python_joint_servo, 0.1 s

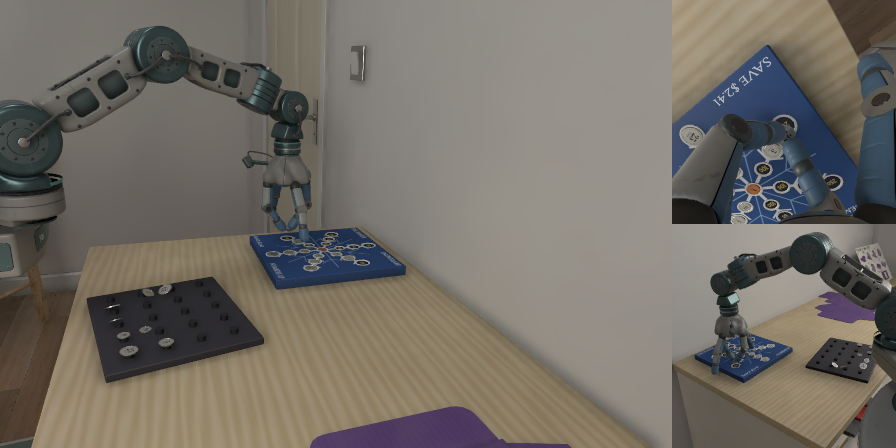R joints 45 -58 52 65 0 64 8, 665 -5 57, 0 0 -100, 100 8 0, 5, tips 0 -12 157, 97 0 156, 0 12 158, -97 0 156. Torso joints 548. Base. Camera 321 -1077 403, 38 88 -29, 92 -39 3
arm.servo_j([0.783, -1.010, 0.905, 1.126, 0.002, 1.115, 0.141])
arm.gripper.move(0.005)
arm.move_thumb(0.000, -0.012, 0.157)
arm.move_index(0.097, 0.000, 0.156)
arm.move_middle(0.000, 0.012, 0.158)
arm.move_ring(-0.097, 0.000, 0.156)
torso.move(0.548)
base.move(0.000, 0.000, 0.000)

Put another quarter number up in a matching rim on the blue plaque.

arm.servo_j([0.784, -1.012, 0.913, 1.130, 0.003, 1.102, 0.141])
arm.gripper.move(0.000)
arm.move_thumb(0.000, -0.004, 0.153)
arm.move_middle(0.000, -0.001, 0.150)
